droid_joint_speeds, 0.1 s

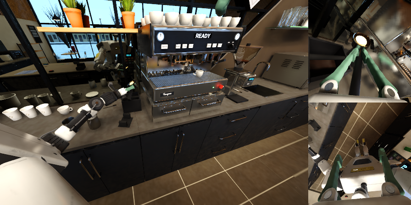R joints 167 2 -124 63 57 115 -72, 355 -20 651, 0 0 -100, 0 -100 0, 124. L joints 30 48 -1 89 -18 -16 -94, 731 585 241, 100 0 -10, 6 -81 59, 11. Torso joints 578. Camera 110 42 610, 74 39 -54, 47 -88 0

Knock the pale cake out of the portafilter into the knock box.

[-0.01, 0.00, 0.00, -0.01, 0.00, 0.00, 0.00, 0.00, 0.03, -0.05, -0.03, -0.17, 0.07, 0.14, -0.05, 1.00, 0.000]
